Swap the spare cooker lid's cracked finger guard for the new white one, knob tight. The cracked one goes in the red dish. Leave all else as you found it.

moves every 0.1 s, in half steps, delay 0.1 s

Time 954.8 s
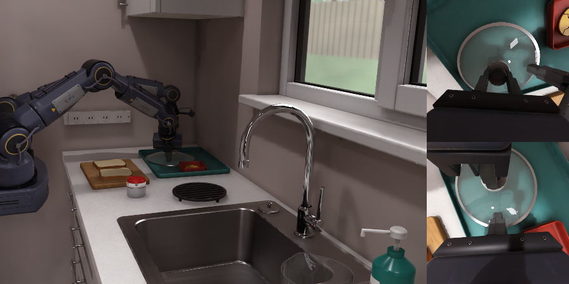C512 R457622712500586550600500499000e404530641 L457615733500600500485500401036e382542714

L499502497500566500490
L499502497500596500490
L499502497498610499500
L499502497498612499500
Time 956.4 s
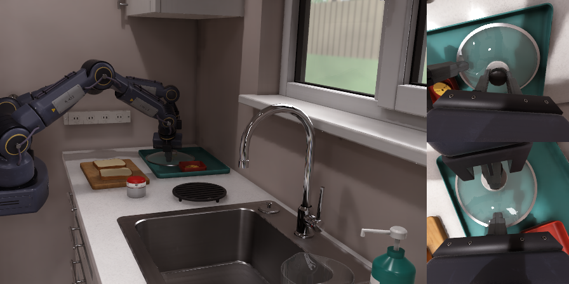C512 R457622712500586550600500499000e404531641 L457615733500600500504500600036e380544721

L496500499500614500500
L496500499500614500500
L498500499500614500500
L498500499500612500500
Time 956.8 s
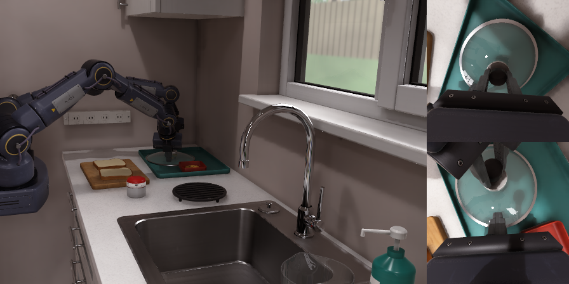C512 R457622712500586550600500499000e404531641 L457615733500600500577500564036e379545723

L498500499500614500500
L498500499500614500500
L498500499500612500500
L498500499500614500500
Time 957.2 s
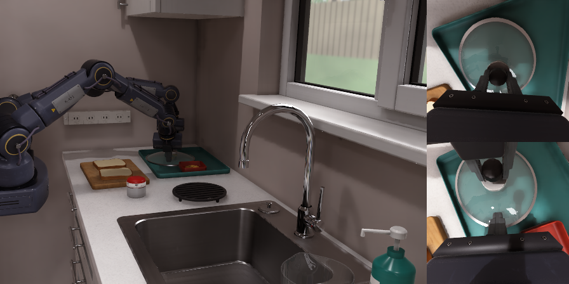C512 R457622712500586550600500499000e404531641 L457615733500600500597500476036e379547725

L498500499500610500500
L498500499500602500500
L498500499500572500500
L498500499500536500510
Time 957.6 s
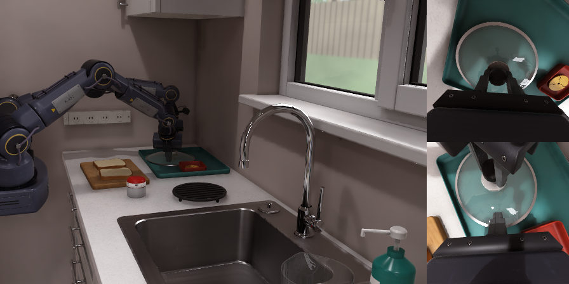C512 R457622712500586550600500499000e404531641 L457615733500600500562500422036e379547726

L498500499500514500500
hold
hold
hold
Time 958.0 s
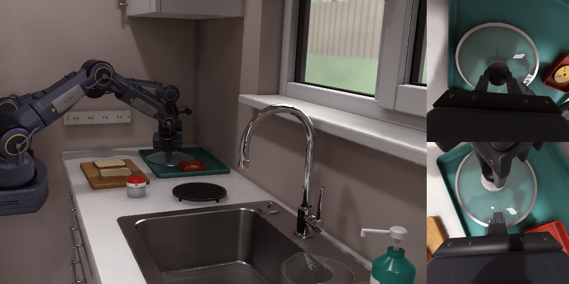C512 R457622712500586550600500499000e404531641 L457615733500600500554500416043e379548726

L499498497
hold
hold
hold
L496498499501484498500
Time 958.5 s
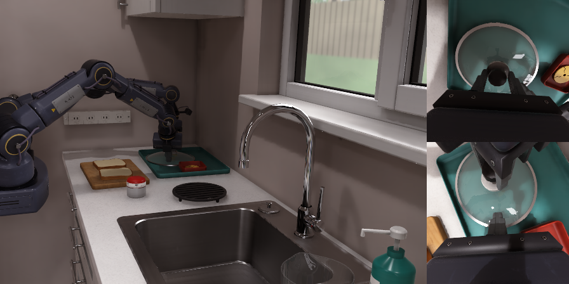C512 R457622712500586550600500499000e404531641 L457615733500600500554500416046e379548726

L497496497501464498500
L498496499500434500500
L498498499499406502500e506510496
L498500499500392500500
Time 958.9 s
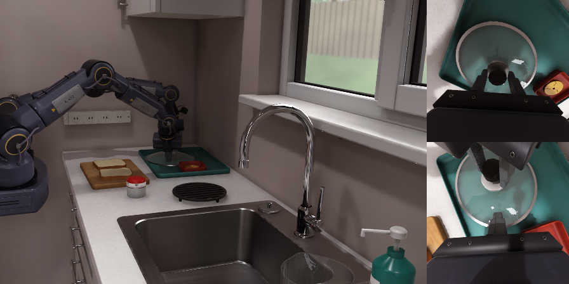C512 R457622712500586550600500499000e404531641 L457615733500600500580500440046e379547726

L498500499500386500500
L499498497500388500500
L497498497500388500500
L496498499500388500500
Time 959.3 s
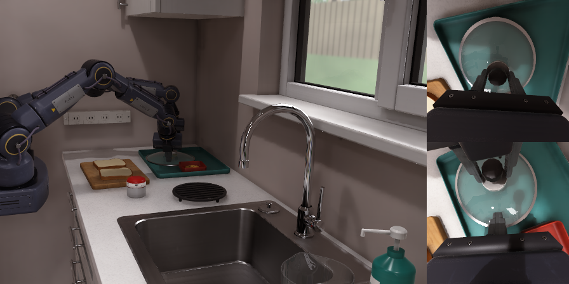C512 R457622712500586550600500499000e404531641 L457615732500600500598500518046e379546725

L496498499500388500500
L498498499500388500500
L498498499500388500500
L498498499500386500500
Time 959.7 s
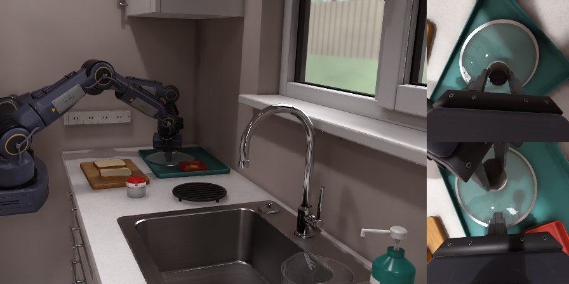C512 R457622712500586550600500499000e404531641 L457615733500600500553500585046e380545723

L499498497500386500500
L498498499500386500500
L498500499499386502500
L496500499500386500500
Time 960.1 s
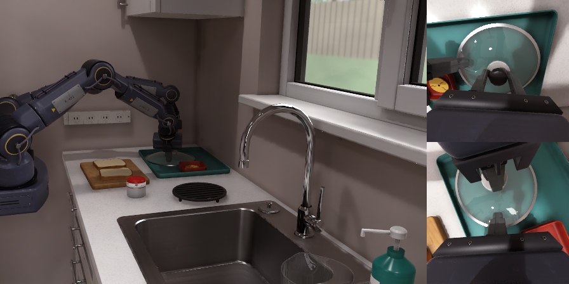C512 R457622712500586550600500499000e404531641 L457615733500600500462500592046e380544720

L497498497500390500500
L498496499500394500500
L498500499500404500500
L498500499500436500500
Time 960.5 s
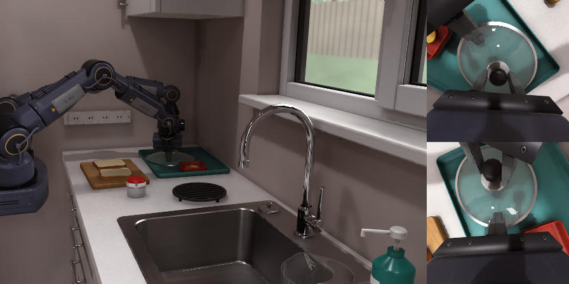C512 R457622712500586550600500499000e404531641 L457615733500600500408500540046e381543718

L498498499500468500500
hold
hold
hold
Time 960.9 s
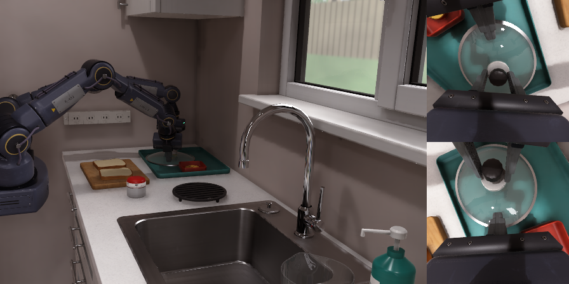C512 R457622712500586550600500499000e404531641 L457615733500600500404500527046e381543718

L496498499500500500460
L496498499500500500460
L498498499501502498460
L498500499501504498500
L498500499500516500460
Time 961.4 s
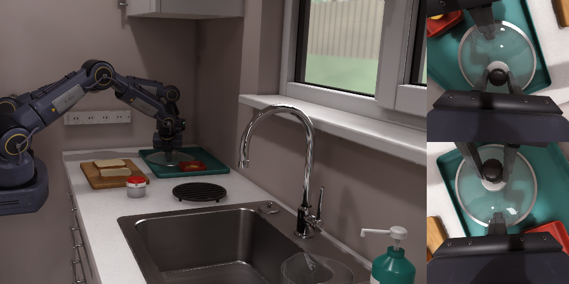C512 R457622712500586550600500499000e404531641 L457615733500600500404500528037e381543718

L499502497500536500500e501512509
L499502497500568500500
L499502497500594500500
L499502497500608500500
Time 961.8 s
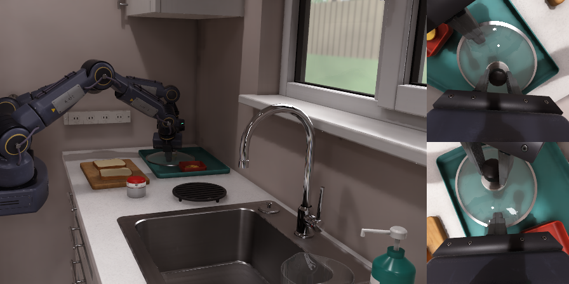C512 R457622712500586550600500499000e404531641 L457615733500600500420500560036e381544719

L499502497500612500500
L499502497500616500500
L499502497500614500500
L499502497500612500500
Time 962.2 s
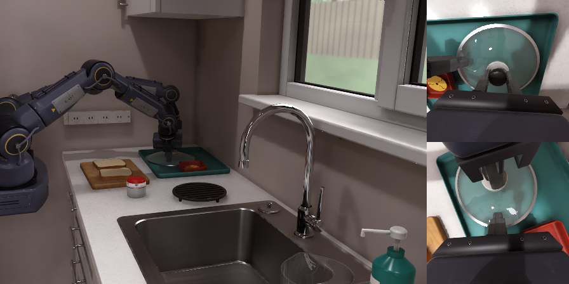C512 R457622712500586550600500499000e404531641 L457615733500600500499500600036e380544722

L499502497500614500500
L499502497500614500500
L499502496500616500500
L499502496500616500500
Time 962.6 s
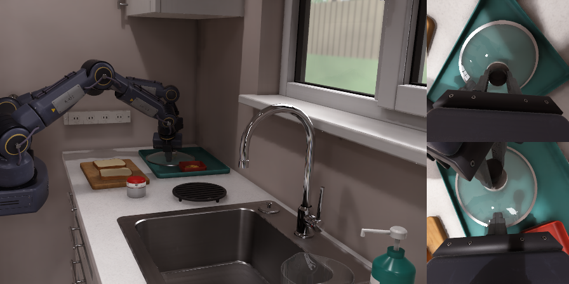C512 R457622712500586550600500499000e404531641 L457615733500600500566500575036e380545723

L498502495500616500500
L498502495500612500500
L498502495500606500500
L498502495500584500500
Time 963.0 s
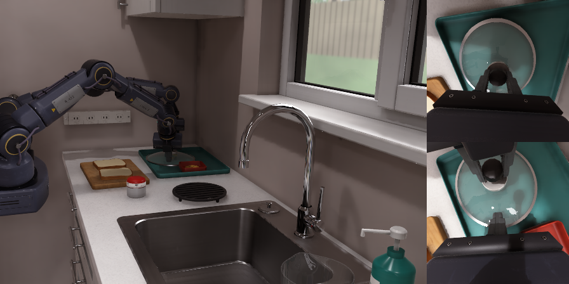C512 R457622712500586550600500499000e404531641 L457615733500600500600500503036e379546724

L498502495500556500500
L498502495500528500500
hold
hold
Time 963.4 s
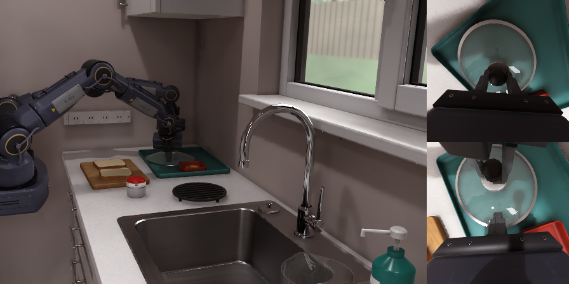C512 R457622712500586550600500499000e404531641 L457615733500600500596500471036e379547725

L497502497500504500524
hold
hold
hold
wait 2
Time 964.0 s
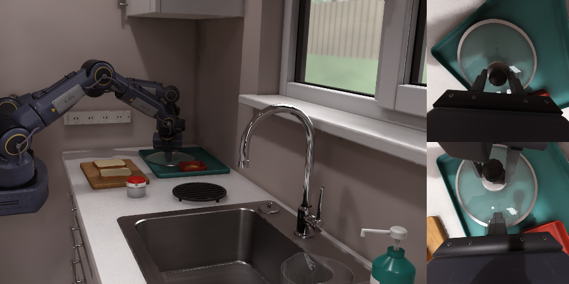C512 R457622712500586550600500499000e404531641 L457616733500600500595500470054e379547725

R498504499 L496496499
R498498499 L496488499
R498486499500500500540 L498478499500500500530
R499462497500500500540 L499456497
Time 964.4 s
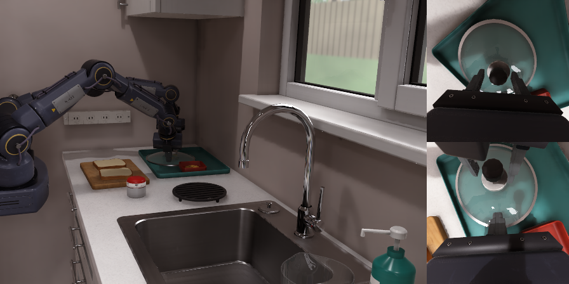C512 R457621712500587550600501499000e404531641 L457614733500600500595500469067e379546725

R498442493501500498540 L494438498
R497434480501500498540 L479434505
R495438466500500500540 L460446515
R497436454500500500540e482462472 L442454526e448448543
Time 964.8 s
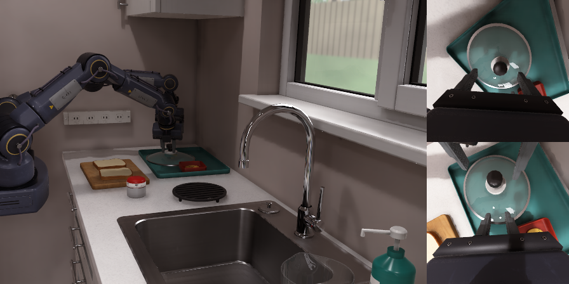C512 R457610709501586550600500499038e401525638 L455602734500600500595500469090e377541725

R499436449500500500540 L430460530e440446548
R498450459500500500530 L432464529e442450537
R499470474 L448470521
R498488487 L470484513
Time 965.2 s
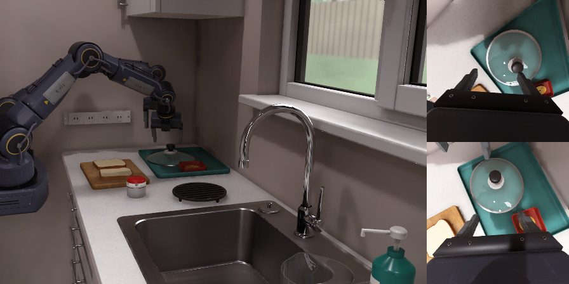C512 R457598701501586550600500499090e397516631 L441594740500600500595500469090e364528733

R500494494 L488494504
hold
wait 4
R497500501
hold
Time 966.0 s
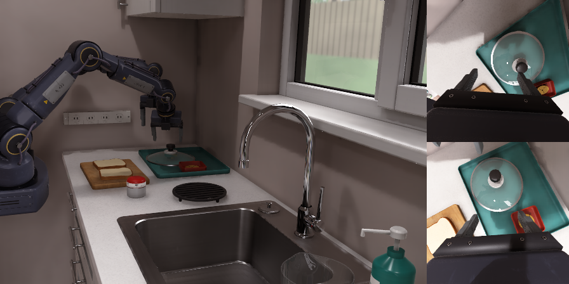C512 R457597700500586550600500499090e396515630 L439593741500600500595500469090e361526735

hold
hold
hold
hold
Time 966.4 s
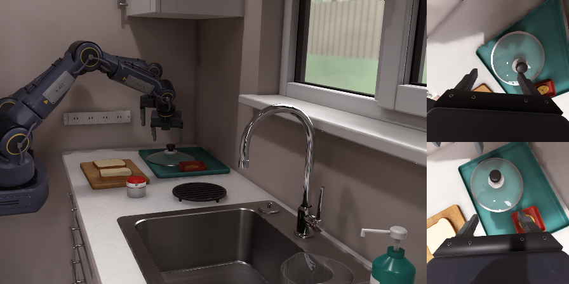C512 R457598700500586550600500499090e396515630 L439593741500600500595500469090e361526735

hold
hold
hold
hold
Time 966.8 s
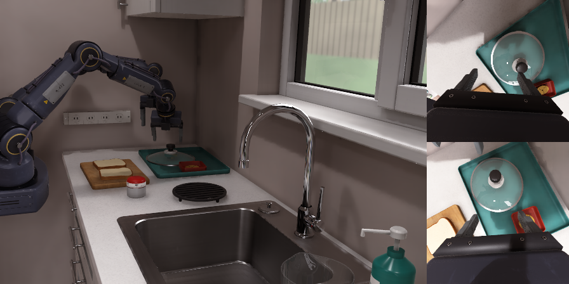C512 R457598700500586550600500499090e396515630 L439593741500600500595500469090e361526735

hold
hold
hold
hold
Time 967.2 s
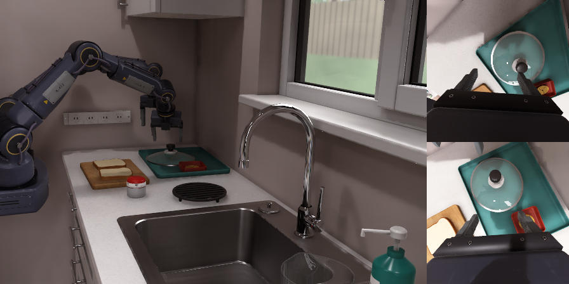C512 R457598700500586550600500499090e396515630 L439593741500600500595500469090e361526735

done
